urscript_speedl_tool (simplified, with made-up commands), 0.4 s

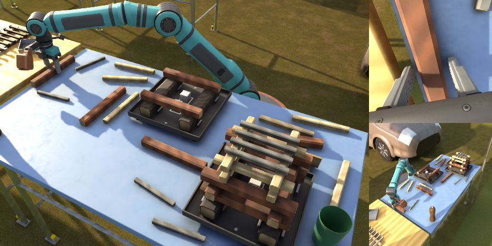R -625 825 1276, 0 100 0, 88 0 -47, 53. Base. Camera 849, 0 68 74, 100 1 0

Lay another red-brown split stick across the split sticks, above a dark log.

speedl(in_tool([0.000, 0.000, 0.006, 0.00, 0.00, -0.01]), a=5)
rq_move(133)
set_base([0.000, 0.000, 0.000])
